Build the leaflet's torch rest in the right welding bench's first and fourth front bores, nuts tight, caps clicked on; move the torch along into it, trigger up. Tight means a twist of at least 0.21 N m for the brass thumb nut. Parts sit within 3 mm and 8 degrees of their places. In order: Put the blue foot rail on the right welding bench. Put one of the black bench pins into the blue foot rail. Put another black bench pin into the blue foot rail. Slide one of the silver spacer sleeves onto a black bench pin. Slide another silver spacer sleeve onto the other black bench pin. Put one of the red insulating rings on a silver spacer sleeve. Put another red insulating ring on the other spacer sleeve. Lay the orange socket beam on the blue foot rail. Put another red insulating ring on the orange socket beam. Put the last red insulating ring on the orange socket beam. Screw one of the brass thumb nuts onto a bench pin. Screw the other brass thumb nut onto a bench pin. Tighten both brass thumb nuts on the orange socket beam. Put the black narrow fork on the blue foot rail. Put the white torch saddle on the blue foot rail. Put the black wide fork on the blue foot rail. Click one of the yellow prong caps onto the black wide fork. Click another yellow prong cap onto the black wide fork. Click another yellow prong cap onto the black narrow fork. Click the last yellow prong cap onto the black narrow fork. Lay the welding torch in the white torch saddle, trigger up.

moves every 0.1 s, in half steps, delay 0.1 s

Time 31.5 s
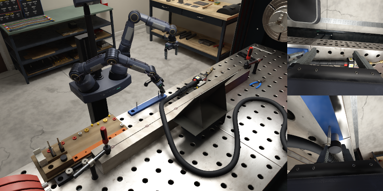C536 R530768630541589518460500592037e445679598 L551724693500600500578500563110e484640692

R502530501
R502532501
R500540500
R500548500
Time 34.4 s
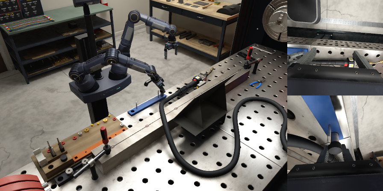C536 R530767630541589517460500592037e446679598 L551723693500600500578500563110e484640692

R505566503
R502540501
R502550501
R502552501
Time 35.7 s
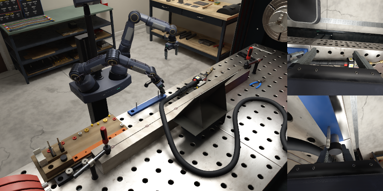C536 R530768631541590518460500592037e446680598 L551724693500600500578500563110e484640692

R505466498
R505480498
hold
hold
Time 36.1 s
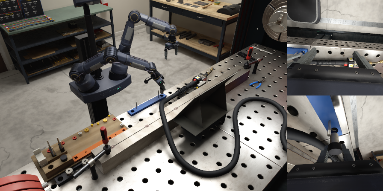C536 R530761631540590518460500592037e444676599 L551723693500600500578500563110e484640692

R507514499
R509528500
R509534500
R507532499
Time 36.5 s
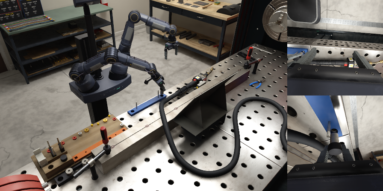C536 R530764631540590518460500592037e445678599 L551723693500600500578500563110e484640692

R507528499
R505526498
R506526501
R507528504
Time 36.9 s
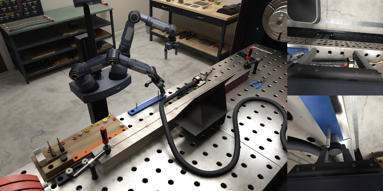C536 R531770631540590518460500592037e447681599 L551724693500600500578500563110e484640692

R507532504
R505542503
R502550501
R502560501
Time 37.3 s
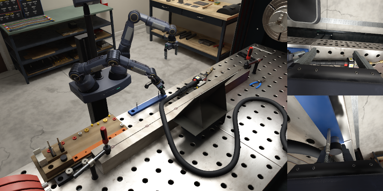C536 R531772631542589517460501592037e448682599 L551723693500600500578500563110e484640692

R502562501
hold
hold
hold
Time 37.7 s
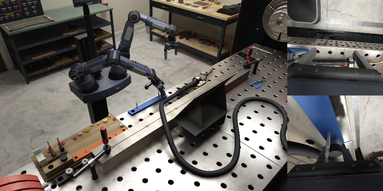C536 R532774631543589517461501592037e448684599 L551724693500600500578500563110e485640691

R499532502
R499518502
R499498502
R499476502
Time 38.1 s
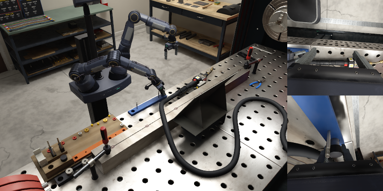C536 R532774631542589517460501592037e448684599 L551724693500600500578500563110e484640692

R503454499
R505440498
R505450498
R505458496
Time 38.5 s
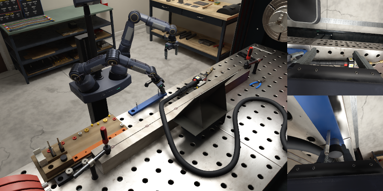C536 R531768631541590518460499592037e446680599 L551723693500600500578500563110e484640692

R505474496
R505486498
hold
hold
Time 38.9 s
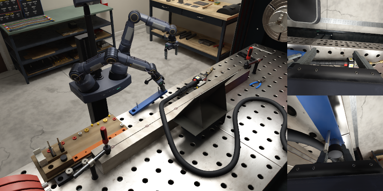C536 R531762631541589518460499592037e445677599 L551723693500600500578500563110e484640692

R504506497495498504500
R501516498494500506500
R500522500493500508500
R500522500494500506500
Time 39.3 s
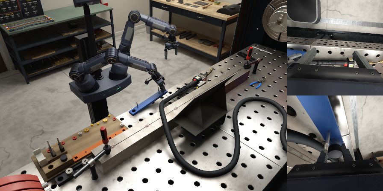C536 R531764631539590517460500592037e446678600 L551724693500600500578500563110e484640692

R503522499494500506500
R501522498496500507500
R500524500496500507500
R502522501496500507500
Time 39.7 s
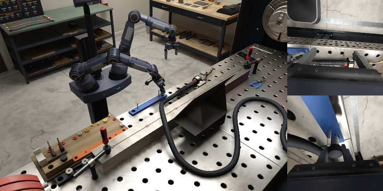C536 R530769631535593513460502592037e448681603 L551723693500600500578500563110e484640692

R503526499494500506500
R501532498
R499532497
R497532496504498502500
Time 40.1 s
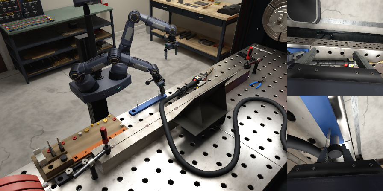C536 R531770632533594510461504592037e449682605 L551724693500600500578500563110e484640692

R496532495504498500500
R496532495505500498500
R496534495505500498500
R496534495
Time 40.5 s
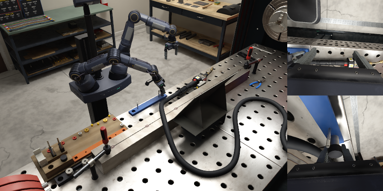C536 R531770631535593514460502592037e448682603 L551724693500600500578500563110e484640692

R495534497501500503500
hold
hold
R497526496
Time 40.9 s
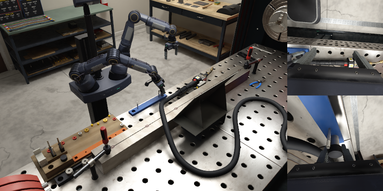C536 R530770631537592515461501592037e448681601 L551724693500600500578500563110e484640692

R497518496
R499504497
R501492498
R507482499
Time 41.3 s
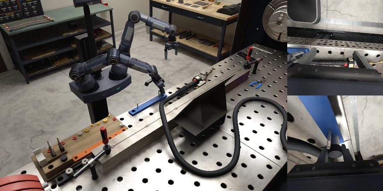C536 R530770631536592515460501592037e448681601 L551724693500600500578500563110e484640692

R509480500
R507488499
hold
hold
